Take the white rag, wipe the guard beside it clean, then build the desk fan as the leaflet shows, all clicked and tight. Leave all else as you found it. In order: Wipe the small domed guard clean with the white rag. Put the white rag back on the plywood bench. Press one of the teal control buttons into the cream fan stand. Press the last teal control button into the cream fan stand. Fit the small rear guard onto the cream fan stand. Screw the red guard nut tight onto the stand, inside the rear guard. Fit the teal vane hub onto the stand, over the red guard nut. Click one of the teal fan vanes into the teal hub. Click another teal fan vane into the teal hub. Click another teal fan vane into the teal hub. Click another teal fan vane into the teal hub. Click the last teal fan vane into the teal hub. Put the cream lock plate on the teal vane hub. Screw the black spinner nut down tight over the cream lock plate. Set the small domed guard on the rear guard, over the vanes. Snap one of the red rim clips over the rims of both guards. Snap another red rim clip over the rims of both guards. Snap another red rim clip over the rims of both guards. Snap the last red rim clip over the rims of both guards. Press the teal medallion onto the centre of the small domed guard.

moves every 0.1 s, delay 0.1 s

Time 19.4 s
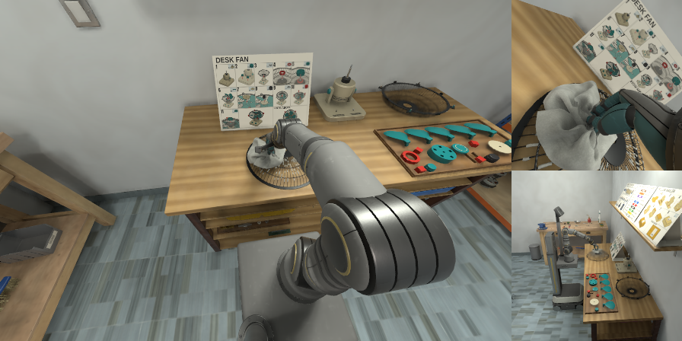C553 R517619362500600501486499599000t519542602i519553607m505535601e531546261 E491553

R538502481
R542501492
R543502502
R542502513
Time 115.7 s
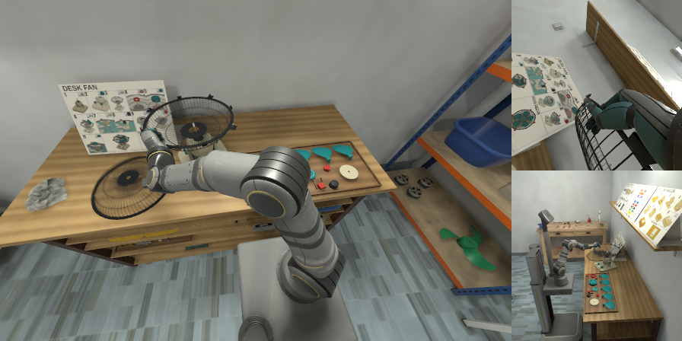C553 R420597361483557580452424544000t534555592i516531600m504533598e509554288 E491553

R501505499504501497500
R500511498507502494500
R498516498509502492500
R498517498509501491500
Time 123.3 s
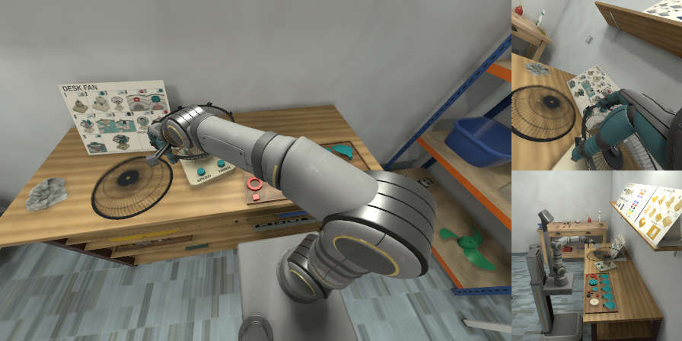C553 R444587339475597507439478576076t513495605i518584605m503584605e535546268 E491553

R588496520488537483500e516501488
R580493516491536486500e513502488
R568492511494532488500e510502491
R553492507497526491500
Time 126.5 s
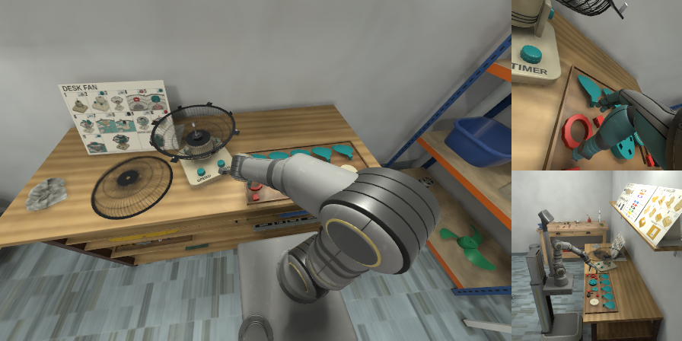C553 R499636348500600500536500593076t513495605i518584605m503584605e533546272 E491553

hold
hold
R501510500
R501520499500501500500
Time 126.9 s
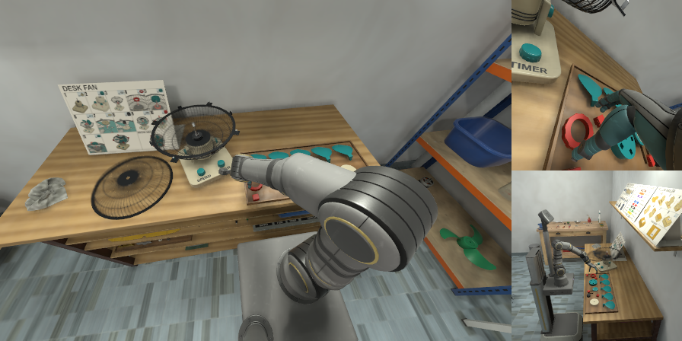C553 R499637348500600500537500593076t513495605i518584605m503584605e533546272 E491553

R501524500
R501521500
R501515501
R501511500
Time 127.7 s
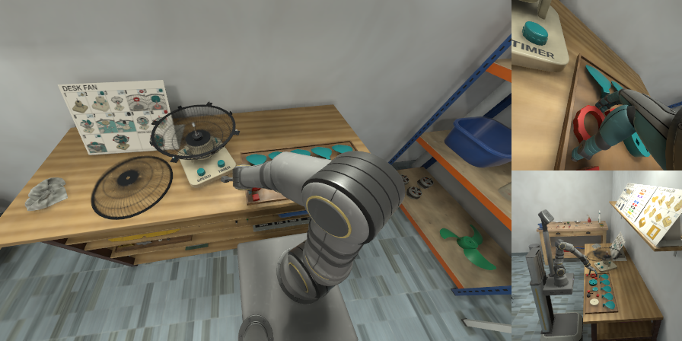C553 R500647348500600500537500593076t513495605i518584605m503584605e529546278 E491553

Rt500508500i500492500m500491500
Rt500511500i500488500m500488500
Rt500511500i500489500m500488500
Rt500510500i500489500m500488500
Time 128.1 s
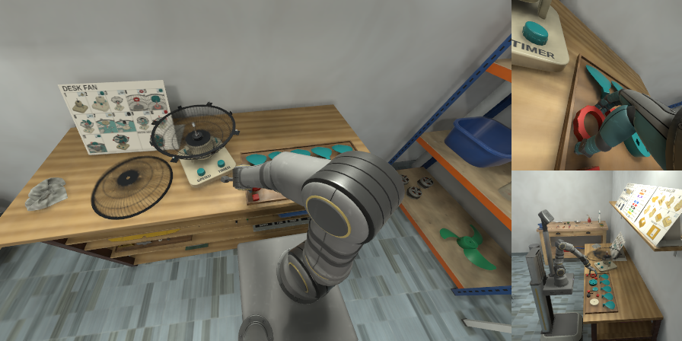C553 R500647348500600500537500593058t513503605i518573605m503574605e529546278 E491553

Rt500501500i500499500m501500500
Rt500508500i500498500m500500499
Rt500514500i500496500m500499499
Rt501515500i500493500m500497500
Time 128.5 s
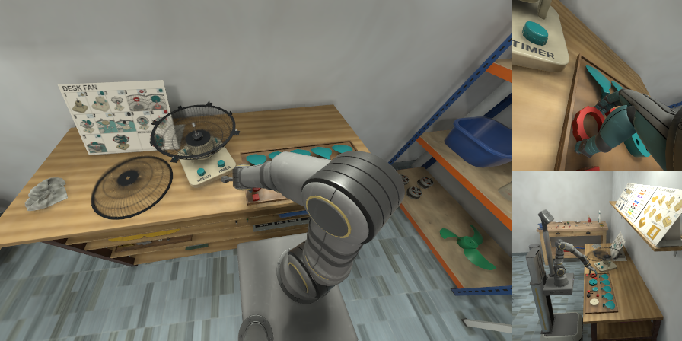C553 R500647348500600500537500593057t513504605i518573605m503574605e529546278 E491553

Rt501514500i500491500m500494500
hold
Rt501513499
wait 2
R501479501
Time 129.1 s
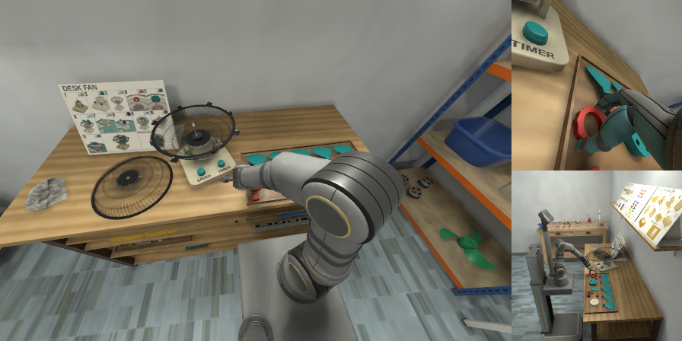C553 R500647348500600500537500593055t513505605i518572606m503573605e529546278 E491553

R501458501
R501442500
R501440500
R500440500
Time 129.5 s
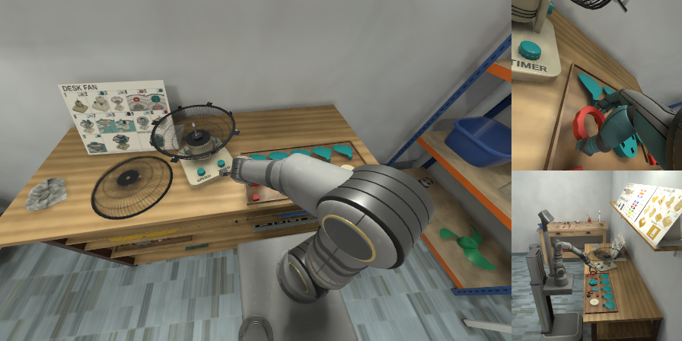C553 R500635348500600501537499593055t513505605i518572606m503573605e533546271 E491553

R500440501
R500440501e514501486
R501440501
R501441500
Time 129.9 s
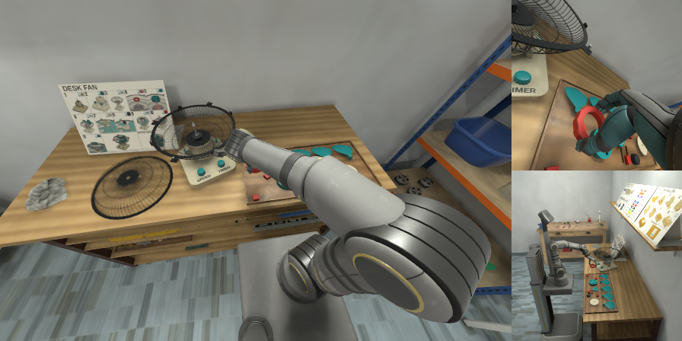C553 R500610348500600500537500593055t513505605i518572606m503573605e540546262 E491553

R501444500
R500461500
hold
hold
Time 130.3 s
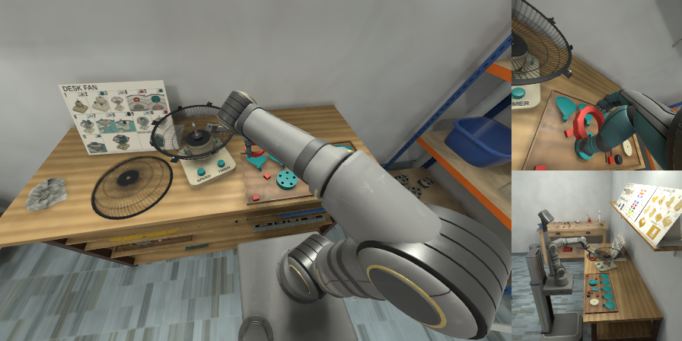C553 R500593348500600500537500593055t513505605i518572606m503573605e541546261 E491553

R501500502
hold
B500501500
B502508500
B505520500
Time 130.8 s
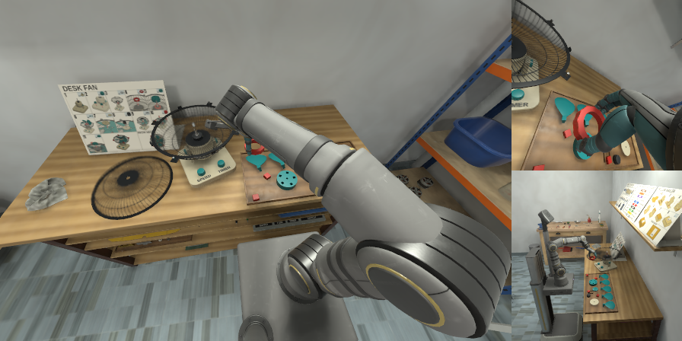C553 R500592348500600500537500593055t513505605i518572606m503573605e540546261 E491553

B508534500
B510546500
B512555499
B513560499
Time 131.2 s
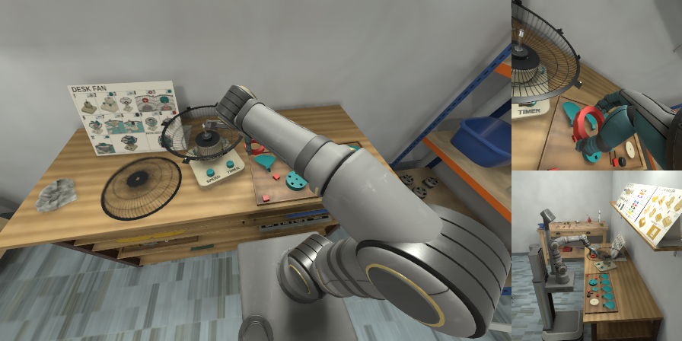C553 R500592348500600500537500593055t513505605i518572606m503573605e537546261 E491553

B514560499
B513556500
B511548500
B508537500
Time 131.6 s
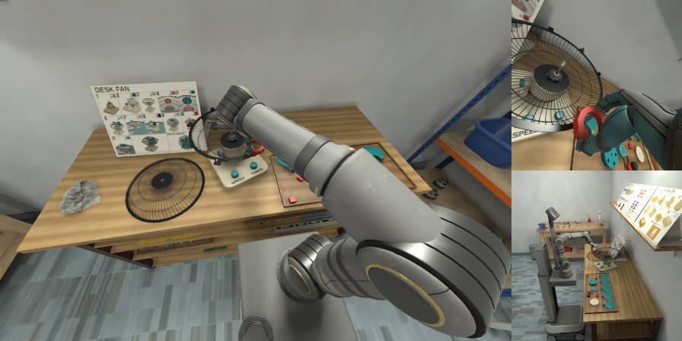C553 R500592348500600500537500593055t513505605i518572606m503573605e539546261 E492553

B505523500
hold
hold
Ri498491499m501494499
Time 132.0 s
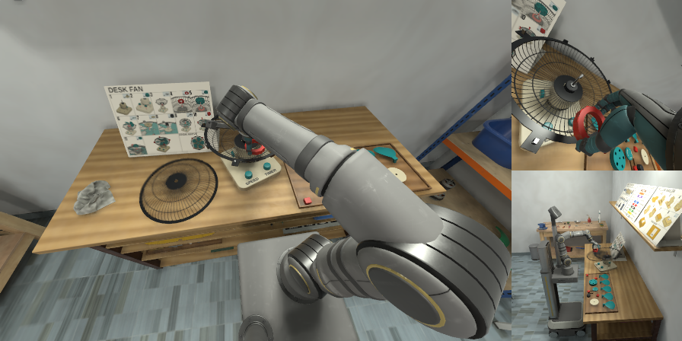C553 R500592348500600500537500593055t513505605i518572606m503573605e542546260 E492553

hold
hold
hold
R496500519
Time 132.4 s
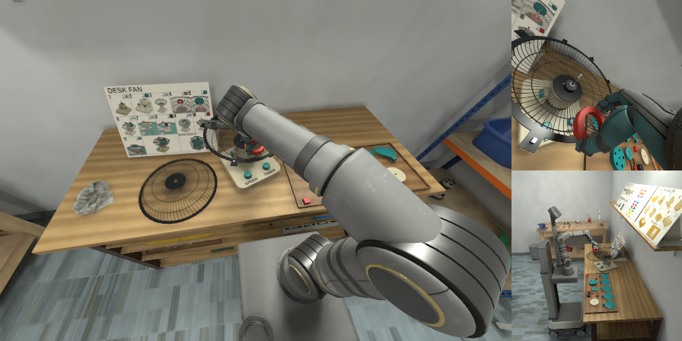C553 R500592348500600500537500593055t513504604i517572605m504573605e541546261 E491553

R491500538
R487501552
R487501554
R487502553
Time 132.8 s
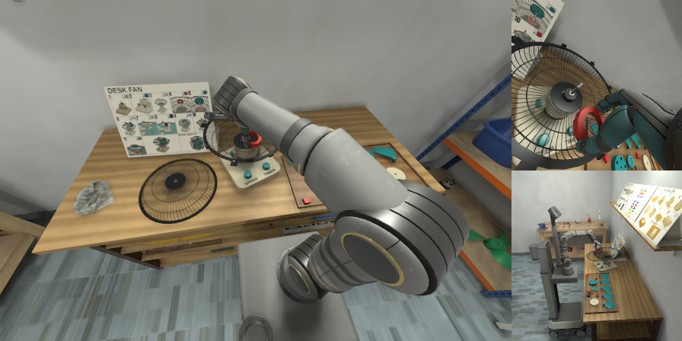C553 R496592361500600500537500593055t513504604i517572605m504573605e533546273 E491553

R488502551
R490503541
R493503529
R496502517
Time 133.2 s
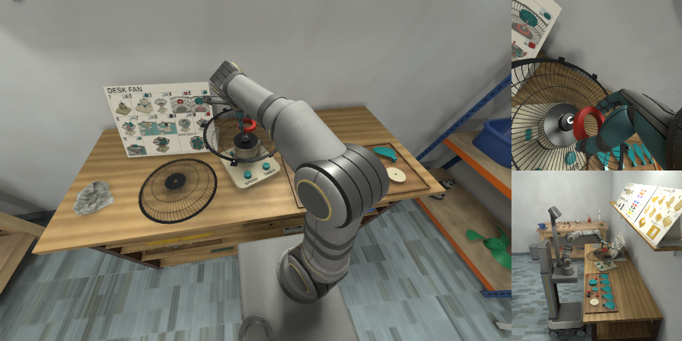C553 R492593377500600499537500593055t513504604i517572605m504573605e526549286 E491553

hold
hold
R501499501
hold
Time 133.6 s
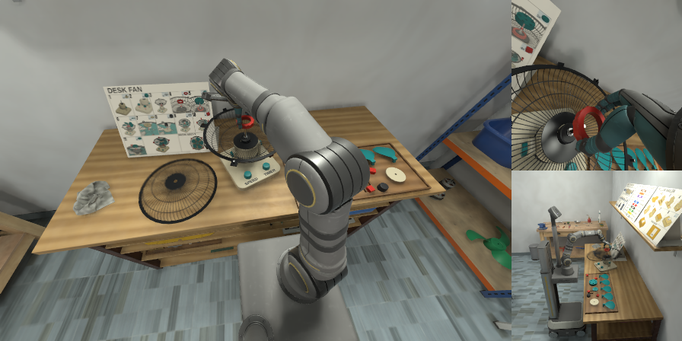C553 R491594380500600500537500593055t513504604i517572605m504573605e525549288 E491553

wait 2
R500512501499500500500
R499523502498500500500
R499531503
R499531503498500500500t500515500i500492500
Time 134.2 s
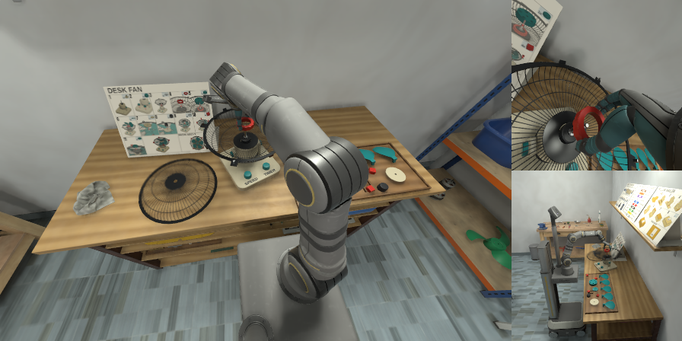C553 R491597381500600499537501593055t513504604i517572605m504573605e524549288 E491553

R500527502
R500523501
R501517500
R501512500
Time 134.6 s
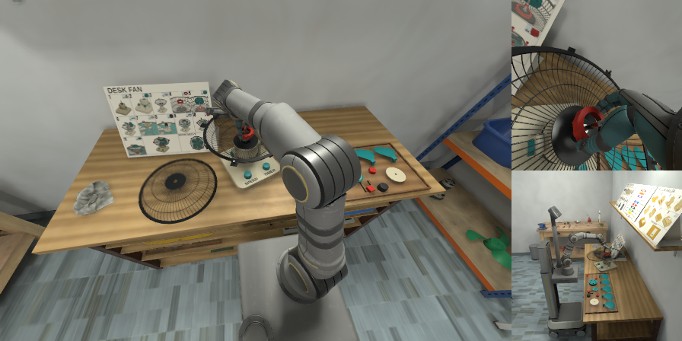C553 R491609381500600497537502593055t513505605i518572605m504573605e523550290 E491553

R501509500
R501506500
R501505500500505500500
R501503501500511500500
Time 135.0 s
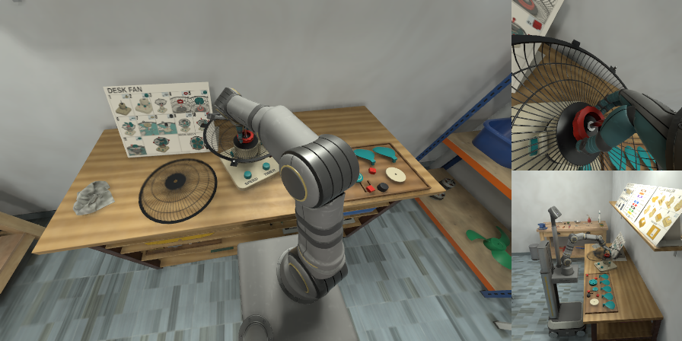C553 R491612381500600497537502593055t512505605i518572605m504573605e523550291 E491553

R501502501500517500500
R501502501500520500500
R501503501500522500500
R501503501500523500500
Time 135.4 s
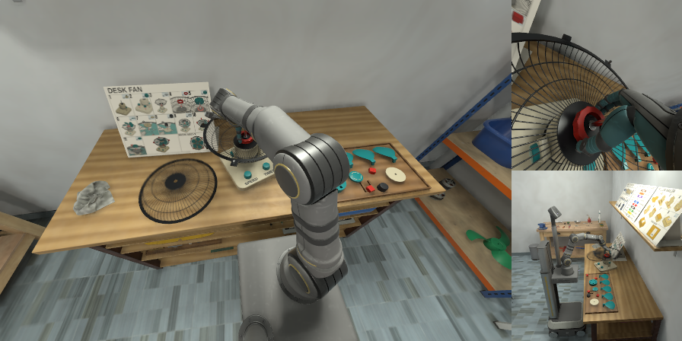C553 R491612381500600498556502583055t512504605i518572605m504572605e520552294 E491553

R501503500499523500500
R501502500499522500500t503515500
R501502500499521500500
R501502500499519500500
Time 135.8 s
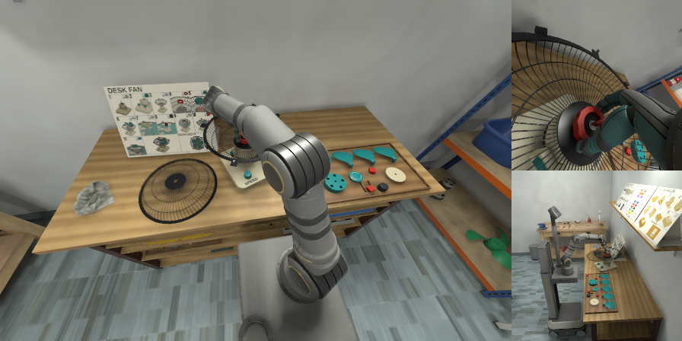C553 R491612381499600498574502567055t512504605i518572605m504573605e516555297 E491553

R500502500499514500500
R500502500499509500500
hold
hold
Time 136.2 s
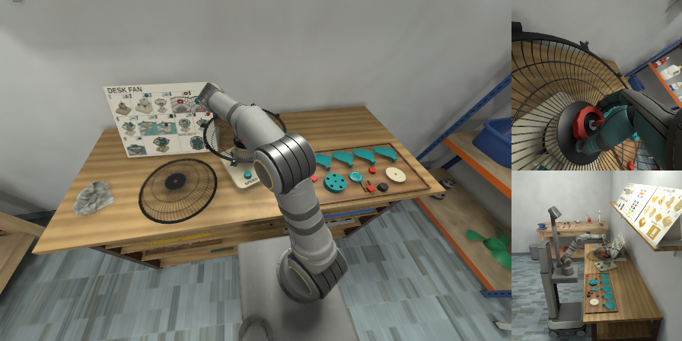C553 R491612381499600498586502551055t513505605i518572605m504573605e513558301 E491553

hold
R500501501t500507500i500496500m500497500
R501500501t499500500i500499500m500499500
Rt500499500i500501500m500501500
R501499500501500500500t500499500i500502500m500502500
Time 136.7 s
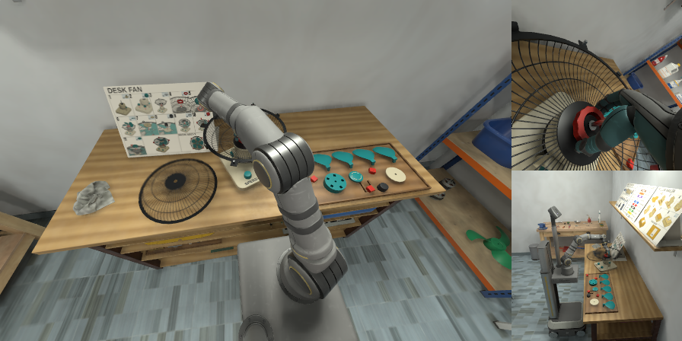C553 R491612381499600497586502550058t513503605i518572605m504573605e513558301 E491553

R500498499503500497500t501499500i500503500m500503500
R501496499506500493500t500498500i500503500m500503500
R503496500508500489500t500494500i500508500m500507500
R504496504508499488500t500494500
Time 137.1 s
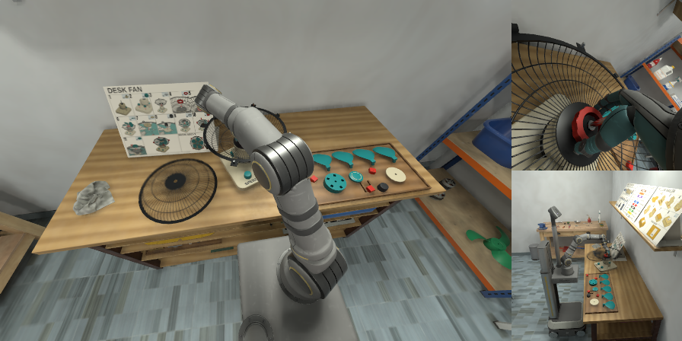C553 R492611381506600504586493550065t513500605i518577605m504577605e512558300 E491553

R504498514506497491500
R503499524503495496500
R506500529501493499500
R511500528500493500500
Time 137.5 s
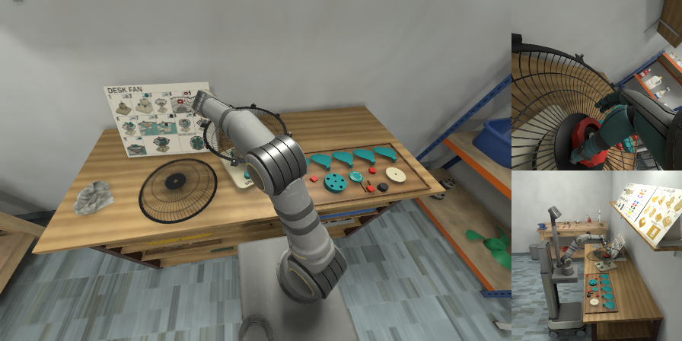C553 R493611388514599509582483554078t514492604i518582605m504581605e510561302 E491553

R517500523500493500500
R522500517500493500500t498505501
R525500507500492500500t496506501
R526500499500492500500t494506500
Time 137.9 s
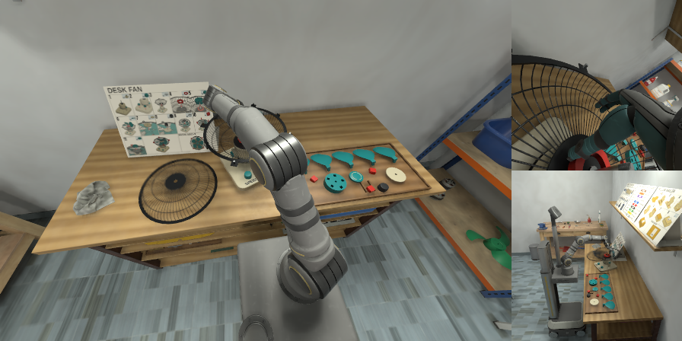C553 R499611394513599510577483561074t519495605i518582605m504581605e513560303 E491553

R524500489500492500500t491503500
R519500482500492500500t490499499
R510500477500492500500t491495498
R501500475500492500500t493492498
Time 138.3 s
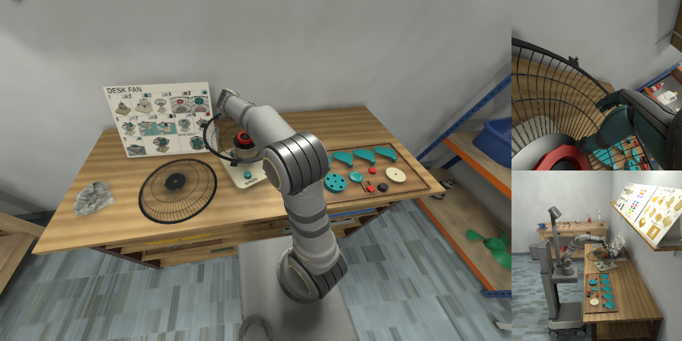C553 R506611390512598512571483568065t511504605i518582605m504581605e518554296 E491553

R490500476499492500500t497490498
R483500479499492500500t500488498
R476501486499492500500t504488499
R472501493500493501500t506490499
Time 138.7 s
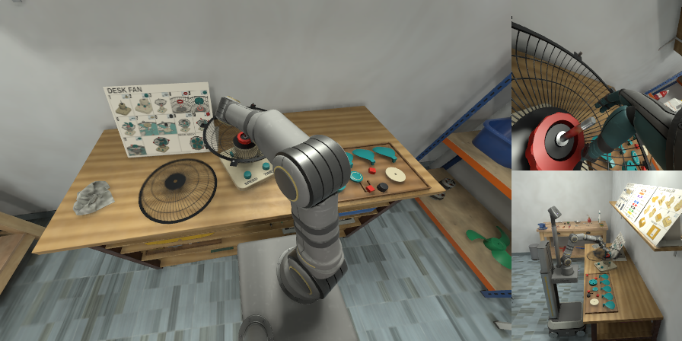C553 R502611383512599513565483574072t504497603i518582605m504581605e521551291 E491553

R471500503500493501500t509494500
R474500509500494501500t510499501
R483500509500495500500t509502501
Rt507505502
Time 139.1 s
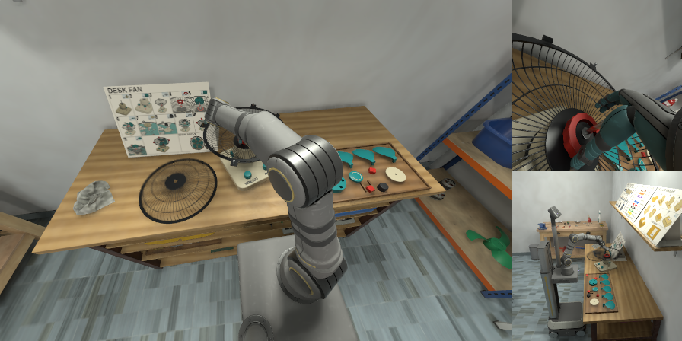C553 R492611384510599514558483580081t513488603i518582605m504581605e518552292 E491553

R499500502t504506501
Rt502506501
Rt501506501
Rt499505501
Rt498506501
R500500506500499500500
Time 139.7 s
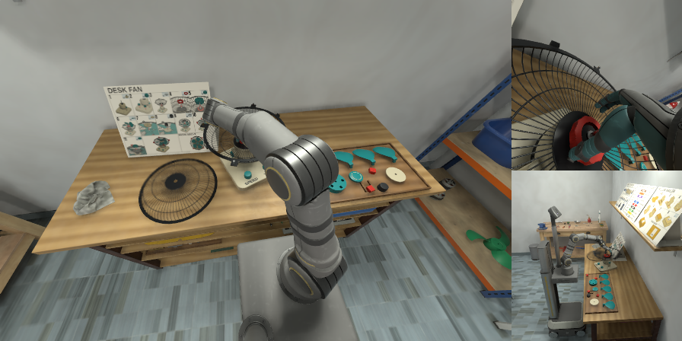C553 R491611385510599514557483580077t516493604i518582605m504581605e518552293 E491553

R496500515500497500500t497506501
R496500524500494500500t497507502
R500500528500493500500
R508500527500492500500t497508502
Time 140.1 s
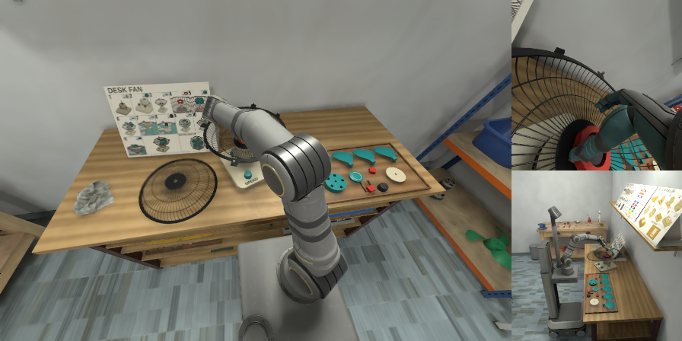C553 R490611391509599514553483583076t516493604i518582605m504581605e516555296 E491553

R516500523500492500500t496508501
R522500516500492500500t494506501
R525500507500492500500t493503500
R524500498500492500500t492500500
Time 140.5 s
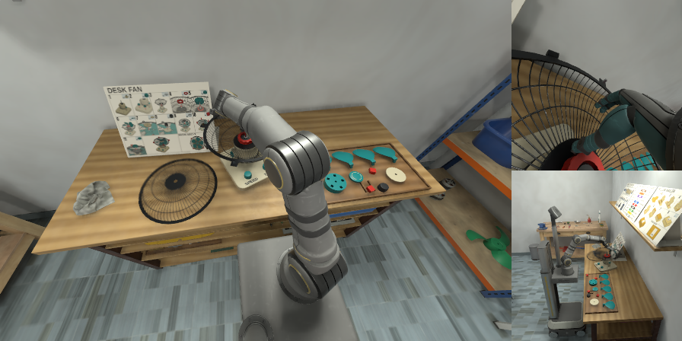C553 R496612397508599515545483588067t515503606i518582605m504581605e519555298 E491553

R522499489500492500500t493496499
R516500482500492500500t495494498
R510500477500492500500t497492498
R500500475500493501500t499490498
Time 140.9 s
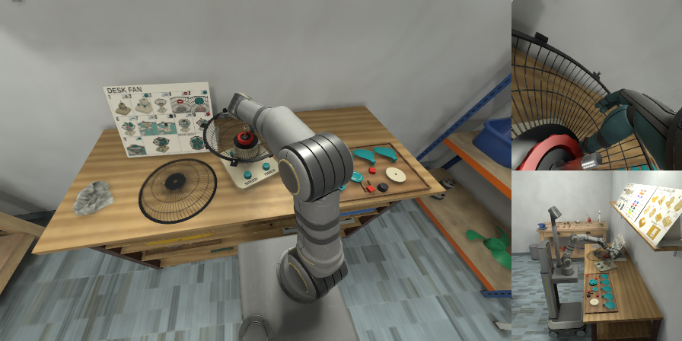C553 R502612392507599516536483592066t508504605i518582605m504581605e524550291 E491553

R491500475500493501500t502488498
R482500479500493500500t504489498
R476500485500492500500t507491499
R471500493499492500500t509494499
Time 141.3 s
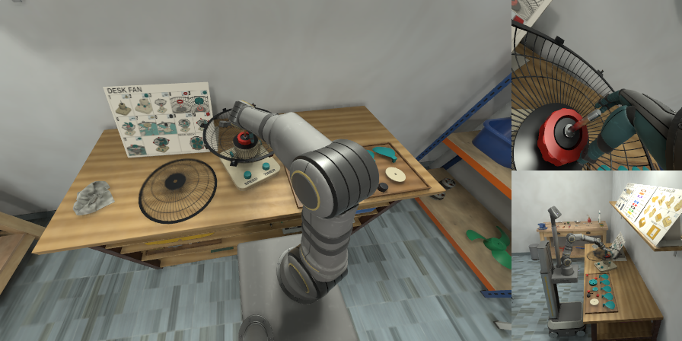C553 R497612385505598517528483594078t505491603i518582605m504581605e526548286 E491553

R470499502499493500500t510499500
R473500510500493500500t509503501
R478500518500493501500t507505502
R486500523500493501500t505506502
